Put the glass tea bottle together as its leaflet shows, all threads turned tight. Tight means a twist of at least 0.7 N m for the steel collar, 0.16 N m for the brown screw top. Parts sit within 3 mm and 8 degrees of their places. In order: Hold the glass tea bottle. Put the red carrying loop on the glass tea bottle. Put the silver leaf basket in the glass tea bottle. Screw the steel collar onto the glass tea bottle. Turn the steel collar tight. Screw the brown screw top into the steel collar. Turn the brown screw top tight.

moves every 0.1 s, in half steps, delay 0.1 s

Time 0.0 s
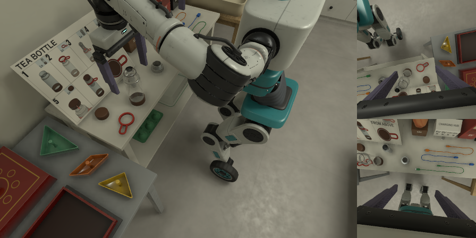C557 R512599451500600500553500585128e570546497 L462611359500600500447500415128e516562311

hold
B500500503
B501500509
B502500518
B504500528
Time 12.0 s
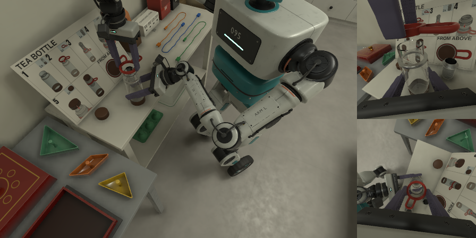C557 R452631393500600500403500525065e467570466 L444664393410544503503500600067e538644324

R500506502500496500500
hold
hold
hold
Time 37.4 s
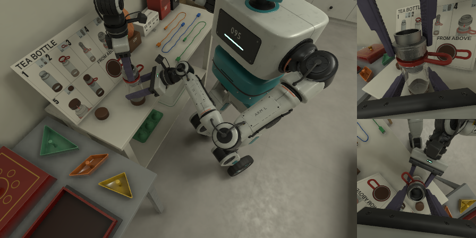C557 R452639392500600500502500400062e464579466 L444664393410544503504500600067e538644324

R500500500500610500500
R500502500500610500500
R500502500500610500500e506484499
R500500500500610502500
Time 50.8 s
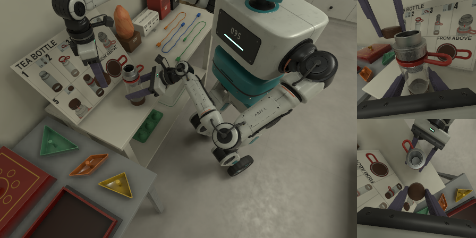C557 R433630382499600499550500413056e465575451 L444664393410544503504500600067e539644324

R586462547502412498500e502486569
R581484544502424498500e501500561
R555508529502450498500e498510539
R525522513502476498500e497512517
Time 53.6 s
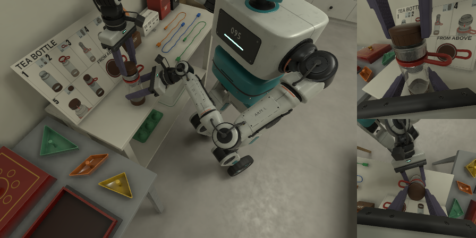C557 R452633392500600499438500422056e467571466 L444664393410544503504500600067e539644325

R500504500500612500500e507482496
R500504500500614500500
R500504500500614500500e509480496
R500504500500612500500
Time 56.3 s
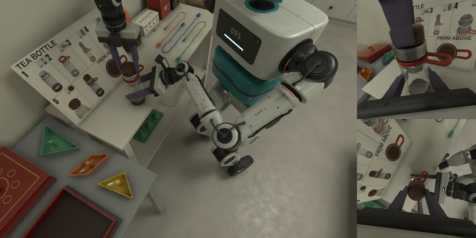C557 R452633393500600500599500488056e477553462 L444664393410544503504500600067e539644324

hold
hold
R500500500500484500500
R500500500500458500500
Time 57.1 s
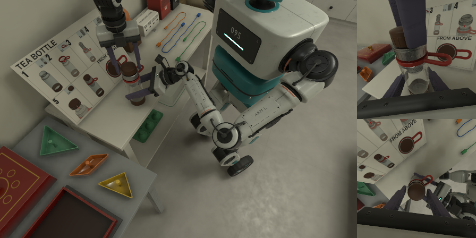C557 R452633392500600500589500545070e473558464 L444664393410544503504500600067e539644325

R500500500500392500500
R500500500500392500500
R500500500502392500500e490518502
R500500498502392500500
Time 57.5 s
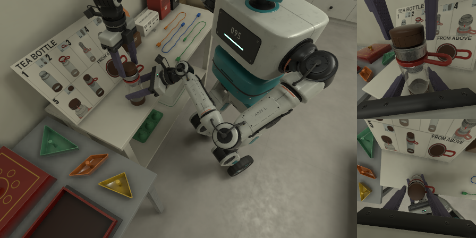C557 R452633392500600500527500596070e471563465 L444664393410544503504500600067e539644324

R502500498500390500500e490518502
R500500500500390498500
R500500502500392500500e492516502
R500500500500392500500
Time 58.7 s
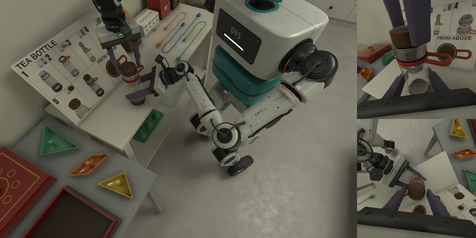C557 R452633392500600500420500440070e466574466 L444664393410544503504500600067e539644324

R500500500500446500477
R498500500500478500500
R500500500
R500500500500500500500
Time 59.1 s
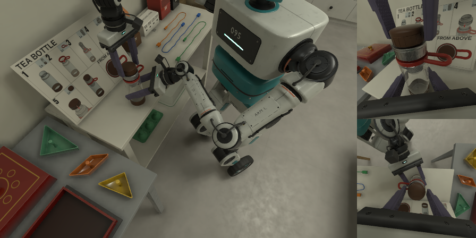C557 R452633392500600500444500417064e465575466 L444664393410544503504500600067e539644324

hold
hold
R500500500500514500500
R500500500500538500500
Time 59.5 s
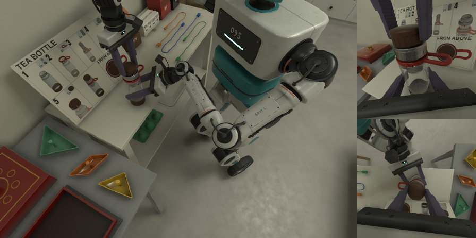C557 R452633392500600500440500420056e465575466 L444664393410544503504500600067e539644325

R500500500500566500500e506484501
R500500500500588502500
R502500500500598502500
R500500500500600500500
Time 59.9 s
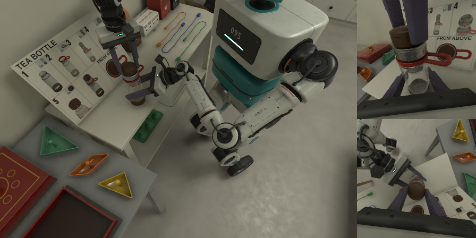C557 R452633392500600500405500469056e466572466 L444664393410544503504500600067e539644324

R500500500500602500500e506484499
R500500500500602500500
R500500500500602500500e508482498
R500500500500602500500
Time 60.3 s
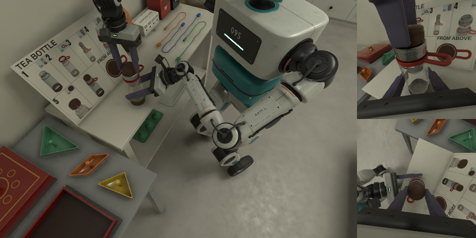C557 R452633392500600500411500545056e468569466 L444664393410544503504500600067e539644324

R500500500500602500500
R500500500500602500500e509480496
R500500500500602500500
R500500500500602500500
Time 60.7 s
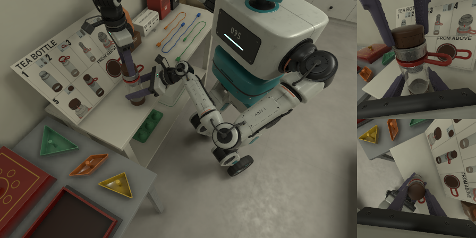C557 R452633392500600500468500595056e470565466 L444664393410544503504500600067e539644324

R500500500500602500500e509480496
R500500500500602500500
R502500500500590500500
R500500500500572500500
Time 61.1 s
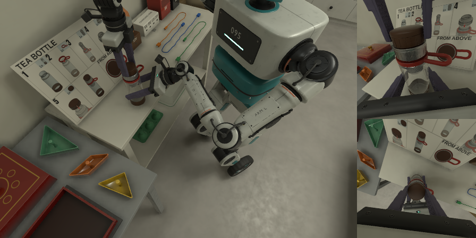C557 R452633392500600499540501591056e471562465 L444664393410544503504500600067e539644324

R500500500500556500500e509484494
R500500500500548500500
R500500500500542500500
R500500500500536500500
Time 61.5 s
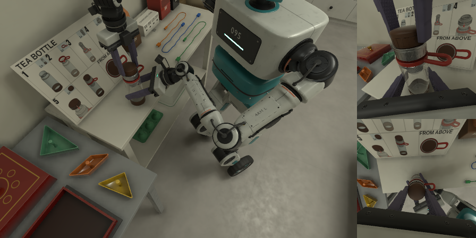C557 R452633392500600500571500570056e473559464 L444664393410544504504500600067e539644324

R500500500500526500500
hold
hold
R500500500500504500522 L500500498500496500538
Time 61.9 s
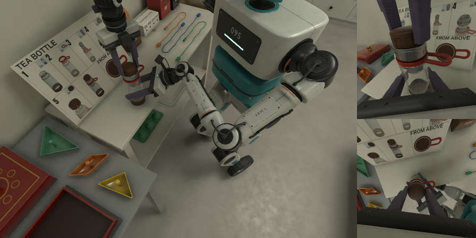C557 R452633392500600500578500563056e473559464 L444664393410544505506500600067e539644324

hold
hold
hold
hold
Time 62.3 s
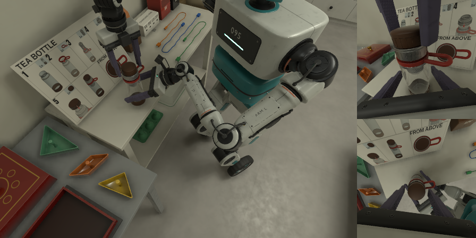C557 R452633392500600500578500562078e473559464 L444664393410544504504500600105e539644324

hold
R500498500 L502500500
R500484500 L514494499
R500464500 L530486498
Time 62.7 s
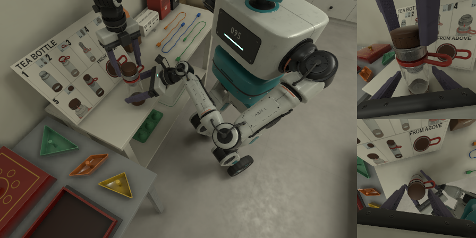C557 R452632392500600500579500562078e473558464 L445663393410544503504500600105e539644324

R500438500 L553474497
R500422500e519472492 L571466497
R502432500 L579462498
R502454500 L575462498
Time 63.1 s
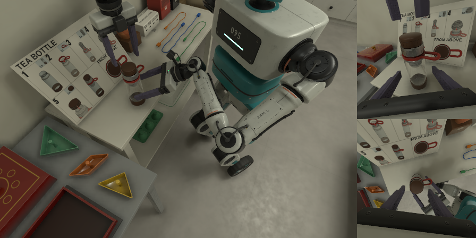C557 R452618392500600499579501562078e477554464 L460656392410544504504500600105e541645320

R500478500 L557472498
L536482498
R500500500 L518492498
hold
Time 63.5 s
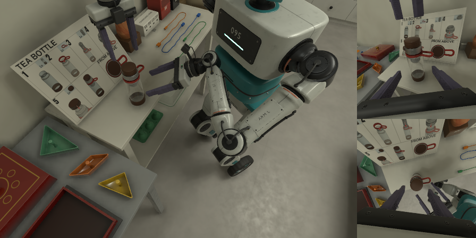C557 R452615392500600500579500562078e477553463 L469652392410544504504500600105e542645319

hold
hold
hold
hold
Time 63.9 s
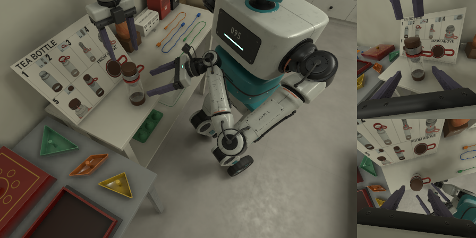C557 R452615392500600500579500562078e477553463 L469652392410544503504500600105e542645319

hold
hold
hold
hold
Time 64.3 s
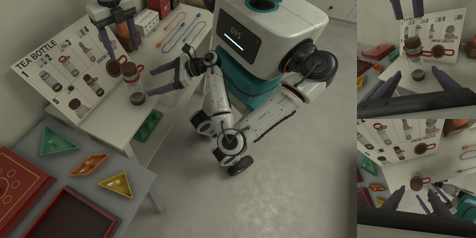C557 R452615392500600500579500562078e477553463 L469652392410544503504500600105e542645319

done
